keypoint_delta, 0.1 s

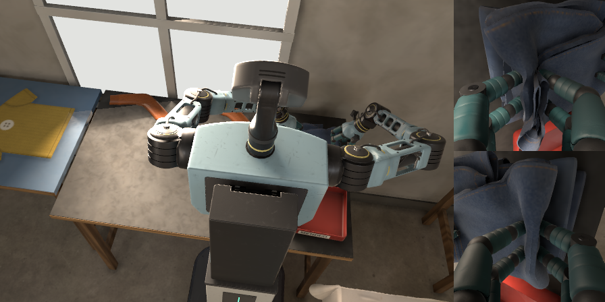R 459 1213 896, -45 89 6, 88 46 -11, 3, tips 17 -8 130, 19 11 130, -19 12 131, -19 -9 131. L 294 1208 913, 46 89 -6, 88 -46 -11, 9, tips 18 15 130, 19 -11 128, -19 -11 127, -19 14 131. Base. Camera 2048, 2 82 57, 100 -2 0

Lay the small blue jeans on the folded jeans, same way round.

R502501500505503499497499500t501520488i500471480m500469479r500530478 L498502502491505500508496498t500480490i500526484m500523486r500468480 B500500500
